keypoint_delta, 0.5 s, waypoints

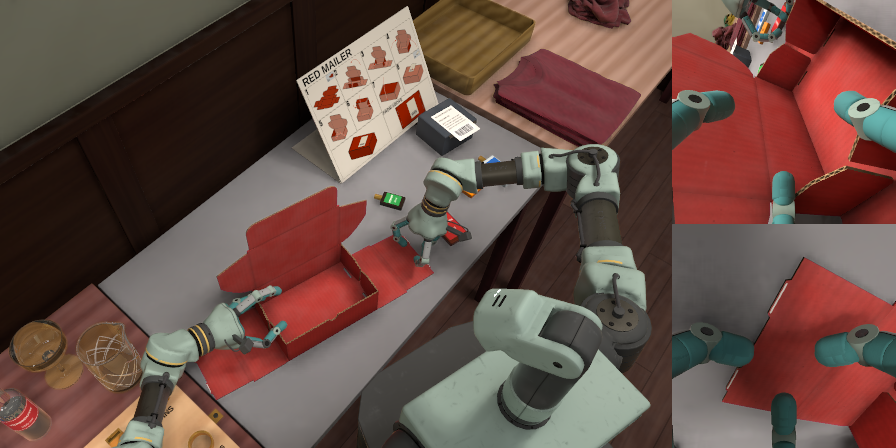R 184 1156 769, -19 98 -12, -83 -22 -52, 44, tips 0 -30 133, 26 15 133, -26 15 133. L -138 1077 582, 77 25 59, 41 51 -75, 75, tips 0 46 147, 39 -23 147, -39 -23 147. Base. Camera 1185, 0 81 59, 100 0 0

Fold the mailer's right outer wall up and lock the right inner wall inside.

R497503501505500502497499498t500500500i500500500m500500500 L501509499505505492495497508t500504500i500500500m484506499 B500501500
